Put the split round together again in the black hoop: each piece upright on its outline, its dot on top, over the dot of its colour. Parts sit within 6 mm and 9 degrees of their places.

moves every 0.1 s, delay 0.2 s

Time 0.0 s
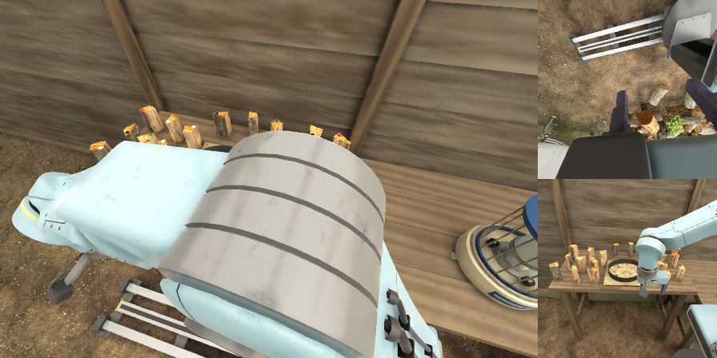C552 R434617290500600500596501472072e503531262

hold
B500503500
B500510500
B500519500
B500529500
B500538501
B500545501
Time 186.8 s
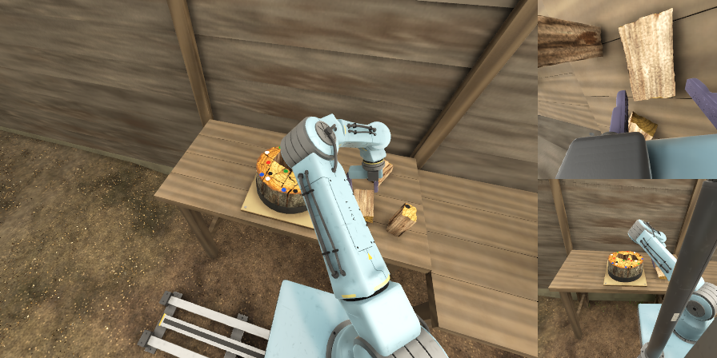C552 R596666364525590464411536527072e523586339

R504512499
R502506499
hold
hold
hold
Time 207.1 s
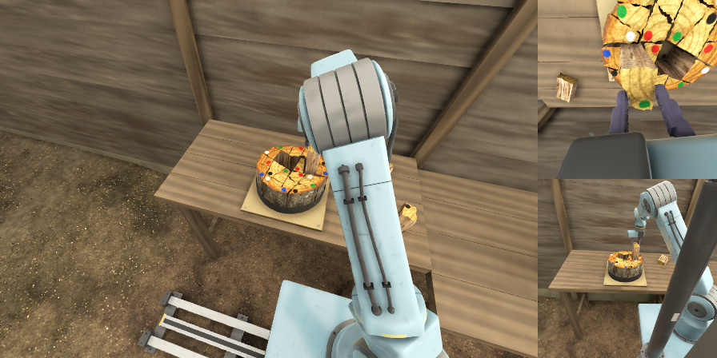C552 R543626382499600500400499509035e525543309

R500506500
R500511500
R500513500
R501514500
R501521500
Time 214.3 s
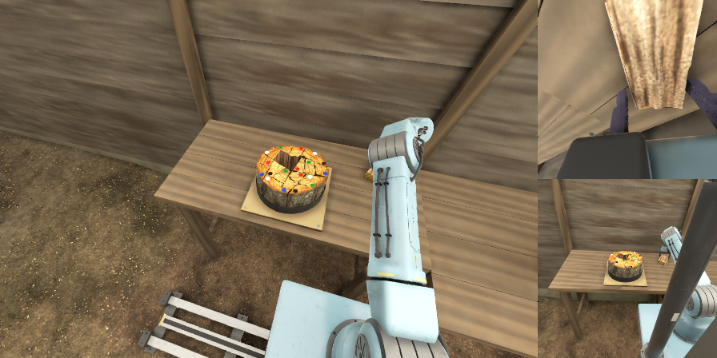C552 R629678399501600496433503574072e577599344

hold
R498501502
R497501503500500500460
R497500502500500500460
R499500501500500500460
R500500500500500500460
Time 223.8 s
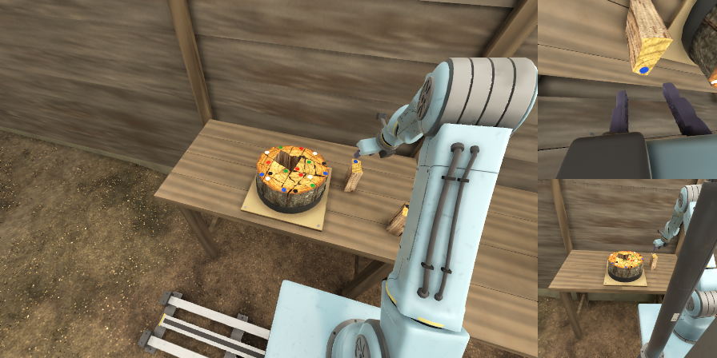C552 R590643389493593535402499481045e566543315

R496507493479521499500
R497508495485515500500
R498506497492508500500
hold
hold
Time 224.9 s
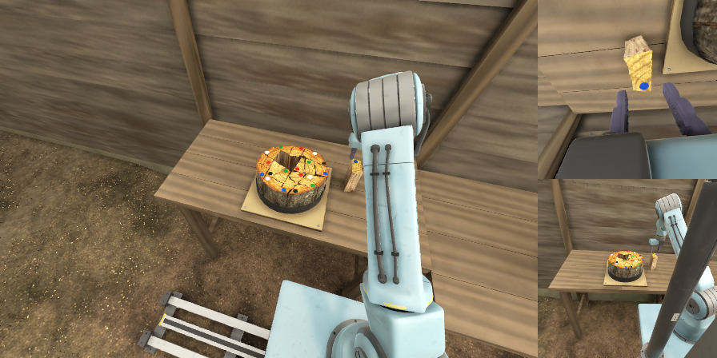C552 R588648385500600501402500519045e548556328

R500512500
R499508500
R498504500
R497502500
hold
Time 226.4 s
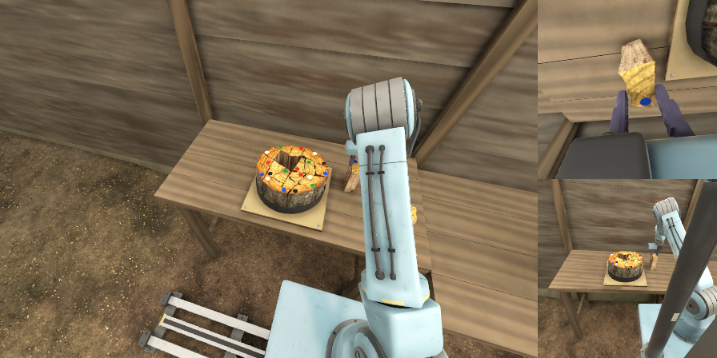C552 R587655385500600500402500520034e548558329

R497454501
R491446501500495500500
R485446500500488500500
R477455501500476500500
R471467501499464500500
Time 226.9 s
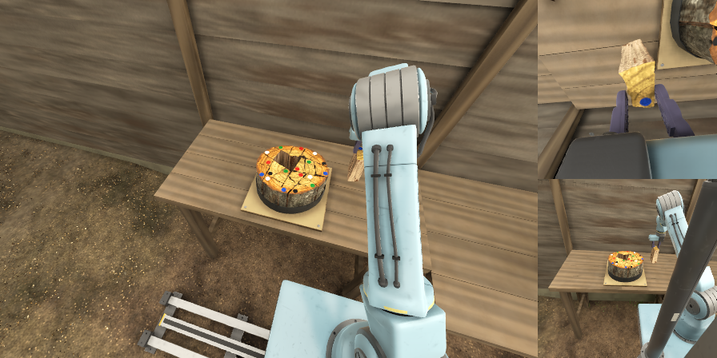C552 R585632386500600501401500515034e546548320

R471480501499459500500
R472487500500457501500
R471491501500456501500
R470494501500456500500
R470497501500457500500
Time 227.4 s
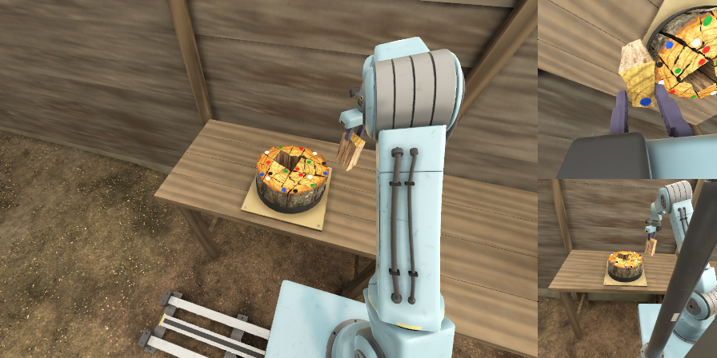C552 R569618386500600500416500446034e545541312

R470499500500456501500
R470500500499456501500
R470500500499456500500
R470501501500457500500
R470501501500456501500
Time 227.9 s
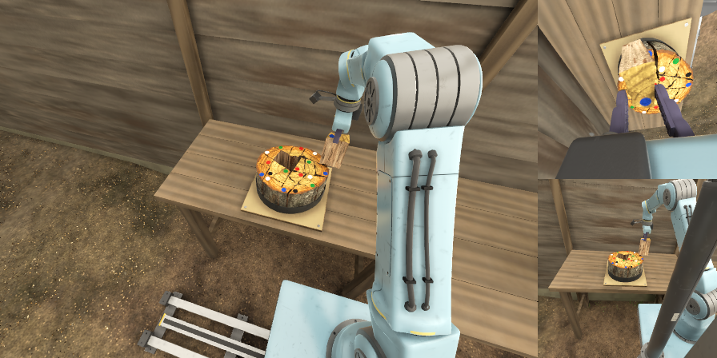C552 R553618386500600500484500401034e545539310

R470501500500457500500
R469501500500456500500
R466501500500456500500
R464502501500459500500
R462502500500468500500
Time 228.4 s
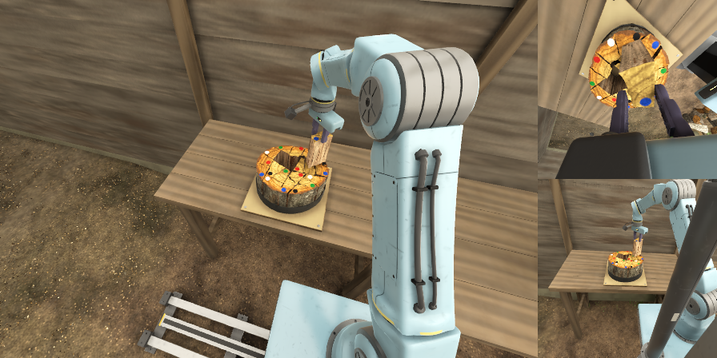C552 R538618387500600500557500418034e544540311

R466501500500479500500
R476501500500489501500
R486500500
R495500500501500500500
R497499500
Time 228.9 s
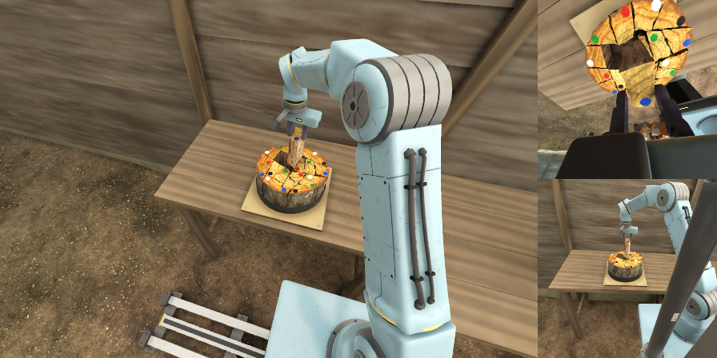C552 R520619387500600500590500456034e539542313

R498499500500500500500
R500500500
hold
hold
hold
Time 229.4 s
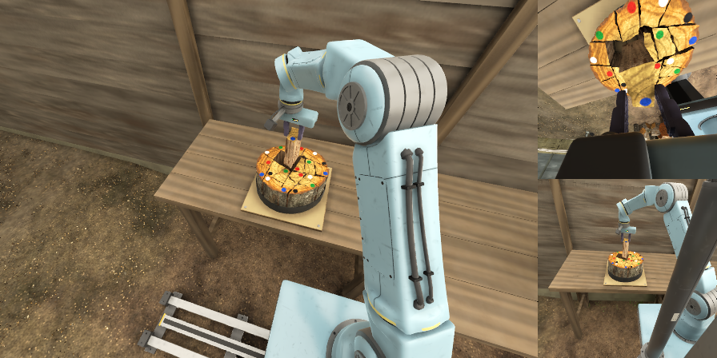C552 R518619388500600501590500457034e538542313

R500502500500498499500
R500506500
R500511500
R500512499
R500508500
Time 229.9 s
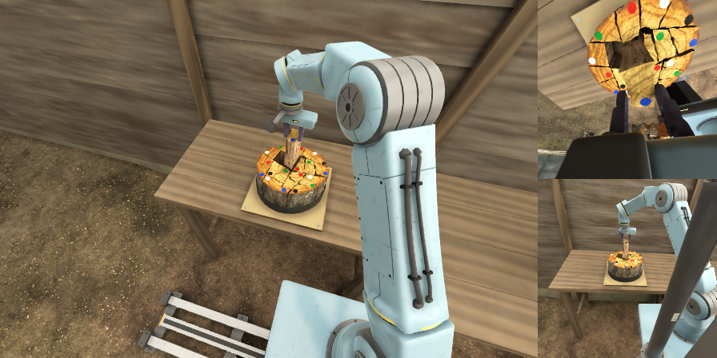C552 R518621388501600501591500458034e538543313

hold
R500499500500499500500
hold
hold
R500508500
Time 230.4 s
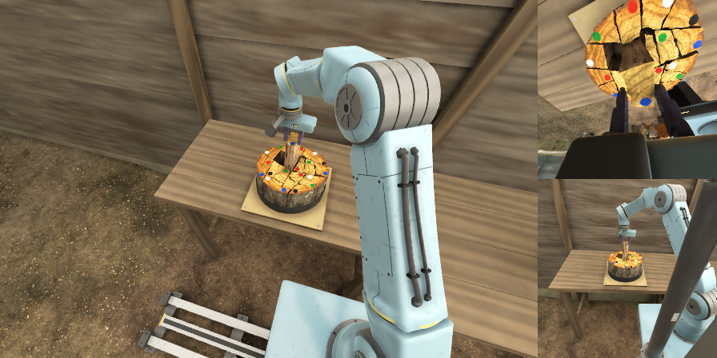C552 R518624387501600500591500459034e538544314

R500517500
R500517500
R500514500
R500520500
R500528500
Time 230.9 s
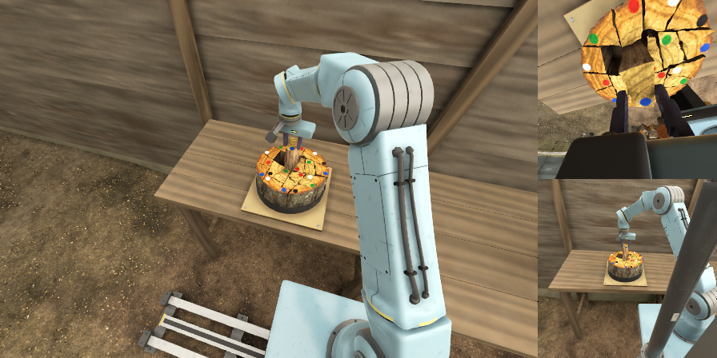C552 R518631388501600501591500459034e538546317

R500530500e502511512
R500527499e502511511
R501522499e500509508
R501516499e499507506
R502511499e499504504
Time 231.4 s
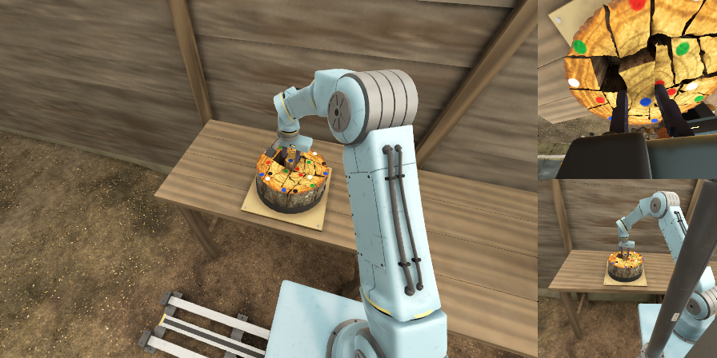C552 R518645387501600500591500459034e538550321

R502508500
R500505500
R500503500
hold
hold
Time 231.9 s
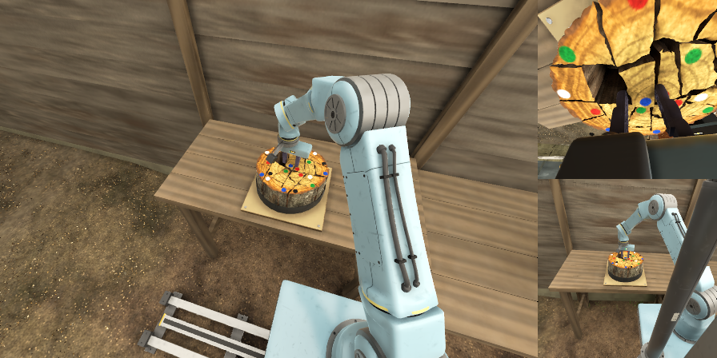C552 R518651387501600500591500459034e537553324

R501501500500500500510
R500501500500500500506
hold
hold
hold
hold
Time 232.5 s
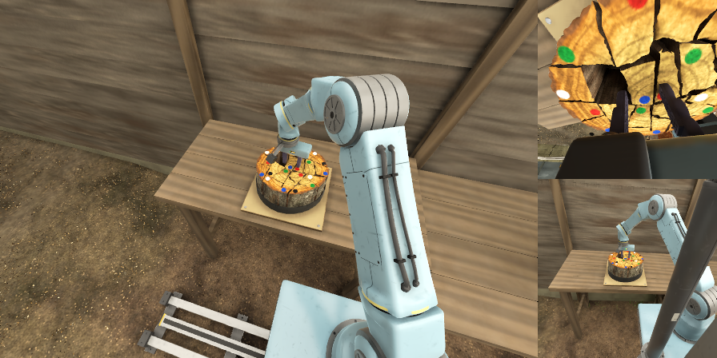C552 R518651387501600500591499459040e537553324

R500499500
R501496500500500501504
R507489497500501501500
R516483493500502500513
R532484486500507500500
R547490480500514500511
R556495476500523500500
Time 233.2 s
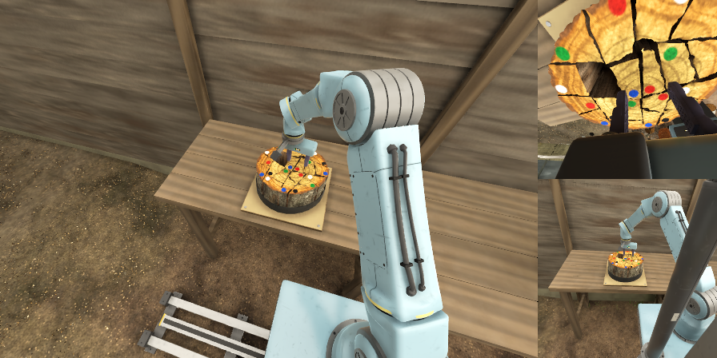C552 R526645384500600500589500454055e542547319

R556497475500531500500
R555498476500535500500
R555499477500537500500
R556500476499538500500
R555500476499537500500
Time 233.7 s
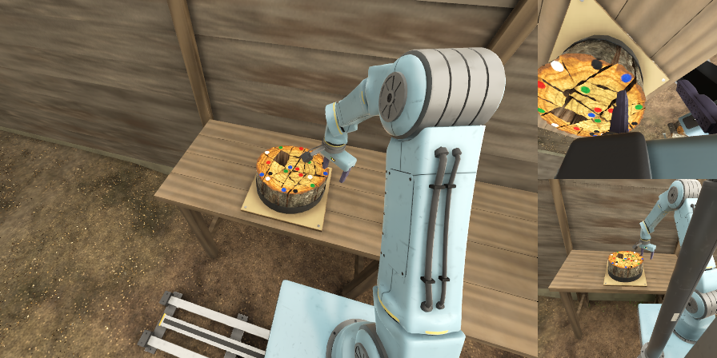C552 R554643372500600501555500417062e551539311

R556500476500539500500
R555501476500538500500
R555501477500537499500
R556501477500537499500
R555502477500531500500
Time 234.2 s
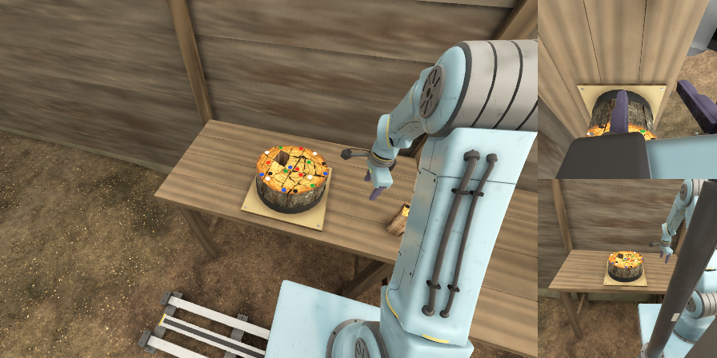C552 R587643357500600501478501402062e561535305

R551503478500523500500
R544503480500516500500
R534504485500508500500
R523505490500503500500
R514505494
